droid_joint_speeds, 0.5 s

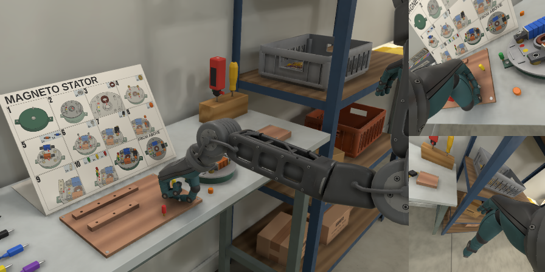R joints 77 31 -103 131 33 -91 103, 385 -29 169, 0 0 -100, 100 1 0, 96, tips 15 -12 123, 21 106 124, 4 106 125, -13 107 122. L joints -27 11 44 108 17 -59 17, 269 623 4, 0 0 -100, -64 -77 0, 0, tips 17 -38 106, 19 -53 108, 7 -44 65, -10 -42 58. Torso joints 468. Base. Camera -501 780 529, 88 -25 -41, -27 -96 1

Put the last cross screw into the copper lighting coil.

[0.00, 0.00, 0.00, 0.00, 0.00, 0.00, 0.00, 0.00, 0.000, 0.000, 0.000, 0.000, 0.000, 0.000, 0.000, 0.000, 0.000, 0.000, 0.000, 0.000, 0.03, -0.03, -0.18, 0.10, -0.55, -0.29, 0.87, 1.00, 0.000, 0.002, 0.000, 0.000, -0.002, 0.001, 0.000, 0.000, 0.005, 0.000, 0.002, 0.002, 0.000, 0.000, 0.000, 0.000]
